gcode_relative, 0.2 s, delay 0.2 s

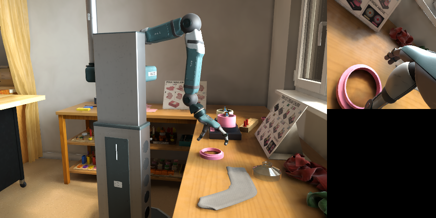R 12 -444 825, -2 0 -100, -11 -99 1, 96, tips 15 -23 118, 21 117 117, 4 116 119. Base. Camera -1208 -652 1224, 92 35 -19, 35 -93 -1

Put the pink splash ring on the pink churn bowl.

G91 G1 X0.3 Y-0.2 Z-1.0
